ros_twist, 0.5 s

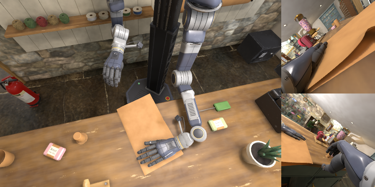R 400 4 1037, 53 22 -82, 76 32 57, 42, tips 16 18 125, 21 75 126, 4 75 125, -12 76 121, -28 78 109. L 548 310 844, 37 -29 -88, -70 54 -47, 28, tips 52 -105 74, 27 -144 96, 4 -153 102, -17 -145 98, -40 -121 87. Camera 660 306 1608, -41 -26 -87, -53 85 0

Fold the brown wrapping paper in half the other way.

right_twist: {linear: {x: 0.001, y: 0.000, z: 0.000}, angular: {x: 0.00, y: 0.00, z: 0.00}}
right_gripper: {position: 0.042}
right_thumb: {thumb_x: 0.000, thumb_y: 0.000, thumb_z: 0.000}
right_index: {index_x: 0.000, index_y: 0.000, index_z: 0.000}
right_middle: {middle_x: 0.000, middle_y: 0.000, middle_z: 0.000}
right_ring: {ring_x: 0.000, ring_y: 0.000, ring_z: 0.000}
right_little: {little_x: 0.000, little_y: 0.000, little_z: 0.000}
left_twist: {linear: {x: 0.017, y: -0.034, z: 0.008}, angular: {x: -0.01, y: 0.00, z: -0.32}}
left_gripper: {position: 0.029}
left_thumb: {thumb_x: -0.001, thumb_y: 0.001, thumb_z: 0.000}
left_index: {index_x: 0.000, index_y: 0.000, index_z: 0.000}
left_middle: {middle_x: 0.000, middle_y: 0.000, middle_z: 0.000}
left_ring: {ring_x: 0.000, ring_y: 0.000, ring_z: 0.000}
left_little: {little_x: -0.002, little_y: -0.002, little_z: -0.004}
